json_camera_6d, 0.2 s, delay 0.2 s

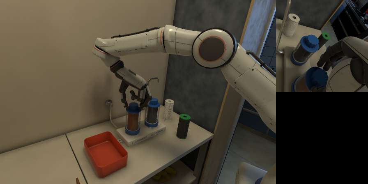R -20 60 755, -5 93 37, 100 4 4, 56, tips 21 28 176, 34 105 178, 9 105 178, -14 57 94, -31 56 85. Base. Camera 1326, 6 -93 -37
{"arm": {"position": [-0.020, 0.060, 0.755], "rotation": [-0.017, -0.372, 0.928, 0.998, 0.045, 0.037], "gripper": 0.056, "thumb": [0.021, 0.028, 0.176], "index": [0.034, 0.105, 0.178], "middle": [0.009, 0.105, 0.178], "ring": [-0.014, 0.057, 0.094], "little": [-0.031, 0.056, 0.085]}, "base": [0.000, 0.000, 0.000]}

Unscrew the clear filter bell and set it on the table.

{"arm": {"position": [-0.020, 0.060, 0.754], "rotation": [-0.011, -0.369, 0.929, 0.998, 0.046, 0.030], "gripper": 0.038, "thumb": [0.021, 0.039, 0.176], "index": [0.034, 0.094, 0.178], "middle": [0.009, 0.093, 0.178], "ring": [-0.014, 0.057, 0.094], "little": [-0.030, 0.055, 0.084]}, "base": [0.000, 0.000, 0.000]}
